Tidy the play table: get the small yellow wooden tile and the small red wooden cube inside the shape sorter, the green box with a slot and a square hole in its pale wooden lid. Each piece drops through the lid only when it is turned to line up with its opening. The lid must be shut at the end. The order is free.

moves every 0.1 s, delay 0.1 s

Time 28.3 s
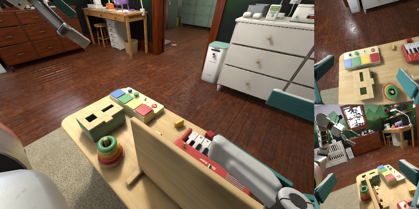C540 R530532283437507578578508562144e616588195 L445523362543573553549531419144e364541321

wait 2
L500501501
hold
L500503503499499499500
L501504504498499499500
L501506506498499498500
L501507507497499498500
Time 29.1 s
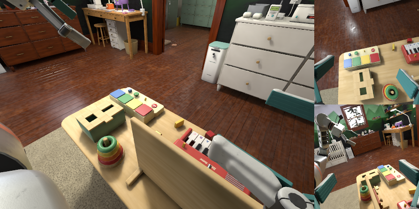C540 R530532283437507578578508562144e616588195 L445524362543573553550530419144e364541321

L501508508497498498500
L502510509497498498500e503508501
L503512510496498498500e502509502
L504513511496498497500e504510503
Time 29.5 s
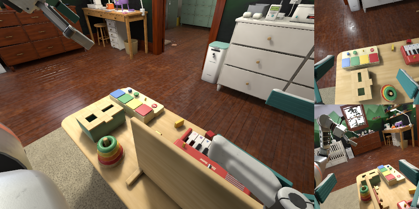C540 R530532283437507578578508562144e616588195 L446527365543574551552526419144e364543320

L504514512495497497500e502510502
L505516512495497496500e503512502
L507518514495497496500e503513502
L508520514495498496500e505514503
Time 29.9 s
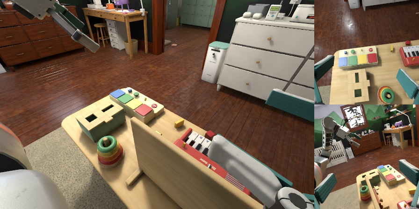C540 R530532283437507578578508562144e616588195 L447531368544575548555520419144e365546321

L510521514494498496500e504515503
L512523514493498495500e506514504
L515525515493498495500e506515504
L517526515493498495500e509516506
